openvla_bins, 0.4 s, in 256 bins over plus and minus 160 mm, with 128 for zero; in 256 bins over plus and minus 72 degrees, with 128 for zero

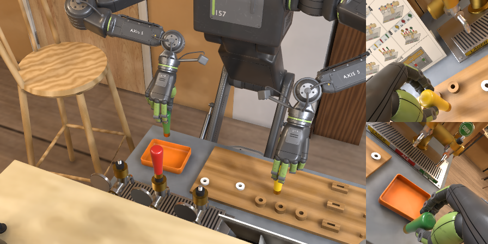R -51 -20 1382, 2 76 65, -38 60 -70, 22, tips 16 29 124, 23 66 125, 6 67 125, -10 42 56, -22 42 51. L 256 130 1184, 1 75 66, 37 -61 70, 21, tips 16 -29 124, 24 -66 125, 6 -65 124, -10 -43 56, -22 -42 51. Base. Camera 985, -2 -76 -65

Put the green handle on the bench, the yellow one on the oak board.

130 130 137 128 131 130 18 127 128 128 128 128 128 128 128 128 128 128 128 128 128 128 134 131 134 128 131 131 17 127 128 128 128 128 128 128 128 128 128 128 128 128 128 128 128 128 128
